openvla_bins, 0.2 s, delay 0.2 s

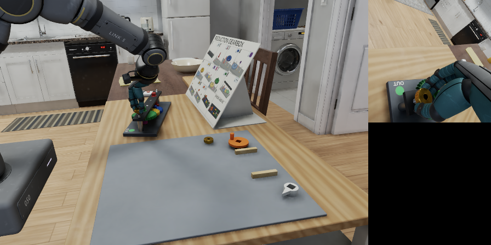R -142 -42 826, 4 92 39, -55 -30 78, 21, tips 13 22 104, 20 56 105, 6 55 105. Base. Camera 363, -4 -92 -39

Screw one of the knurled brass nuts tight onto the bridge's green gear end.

128 129 129 128 128 128 18 128 128 128 128 128 128 128 128 128 128 128 128
